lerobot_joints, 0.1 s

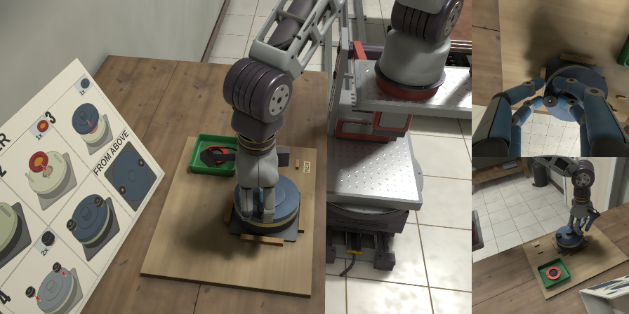R joints 32 41 86 1 54 136, 837 -335 85, 0 1 -100, -98 -20 0, 12, tips 18 -16 144, 18 12 143, -18 18 147, -18 -19 147. Torso joints 351. Base. Camera 1399 -283 720, -73 -11 -67, -15 99 0
{"j1.pos": 32.2, "j2.pos": 40.6, "j3.pos": 85.7, "j4.pos": 0.6, "j5.pos": 54.0, "j6.pos": 136.0, "grip.pos": 9, "thumb_x.pos": 18.4, "thumb_y.pos": -16.3, "thumb_z.pos": 143.8, "index_x.pos": 18.4, "index_y.pos": 11.5, "index_z.pos": 143.2, "middle_x.pos": -18.4, "middle_y.pos": 17.6, "middle_z.pos": 147.0, "ring_x.pos": -18.4, "ring_y.pos": -18.7, "ring_z.pos": 146.5, "t1.pos": 351.1, "forward.pos": 0.0, "left.pos": 0.0, "turn_left.pos": 0.0}

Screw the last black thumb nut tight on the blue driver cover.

{"j1.pos": 32.3, "j2.pos": 40.7, "j3.pos": 85.6, "j4.pos": 0.4, "j5.pos": 54.0, "j6.pos": 135.8, "grip.pos": 0, "thumb_x.pos": 18.4, "thumb_y.pos": 0.0, "thumb_z.pos": 135.6, "index_x.pos": 18.4, "index_y.pos": -9.3, "index_z.pos": 130.9, "middle_x.pos": -18.4, "middle_y.pos": -15.9, "middle_z.pos": 128.4, "ring_x.pos": -18.4, "ring_y.pos": 14.4, "ring_z.pos": 129.0, "t1.pos": 351.1, "forward.pos": 0.0, "left.pos": 0.0, "turn_left.pos": 0.0}
